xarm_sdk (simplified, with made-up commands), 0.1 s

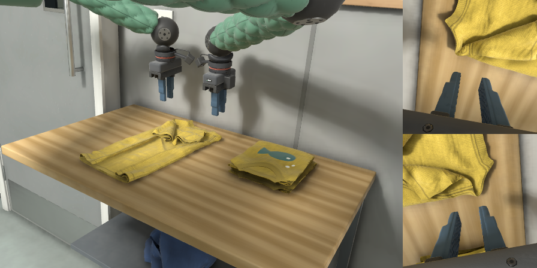R 929 -98 928, 6 0 -100, 100 1 6, 26. L 930 106 931, 7 0 -100, -100 0 -7, 26. Base. Camera -13 -658 1283, 78 51 -37, 56 -82 5
right.set_servo_cartesian([929.1, -97.7, 927.8, 176.3, 0.0, 90.3])
right.set_gripper_position(200)
left.set_servo_cartesian([929.7, 106.1, 930.6, -176.2, 0.0, -89.8])
left.set_gripper_position(201)
base.move(0.0, 0.0, 0.0)

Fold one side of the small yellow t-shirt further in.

right.set_servo_cartesian([902.3, -101.9, 947.3, 178.0, -0.1, 90.4])
left.set_servo_cartesian([901.8, 112.4, 949.9, -177.7, 0.1, -89.8])
base.move(0.1, 0.1, 0.0)
